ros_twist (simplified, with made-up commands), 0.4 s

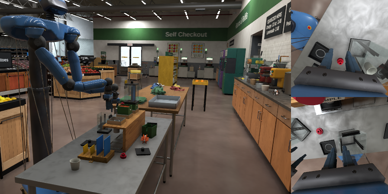R 452 152 201, 0 1 -100, 7 -100 -1, 23. L 421 354 126, 0 0 -100, 86 50 1, 41. Base. Camera 1231 -1535 634, -26 95 -18, 96 26 3

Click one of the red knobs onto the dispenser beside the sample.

right_twist: {linear: {x: 0.001, y: -0.001, z: -0.011}, angular: {x: -0.01, y: 0.00, z: 0.00}}
right_gripper: {position: 0.023}
left_twist: {linear: {x: 0.000, y: 0.000, z: 0.000}, angular: {x: 0.00, y: 0.00, z: 0.00}}
left_gripper: {position: 0.041}
cmd_vel: {linear: {x: 0.000, y: 0.000}, angular: {z: 0.000}}
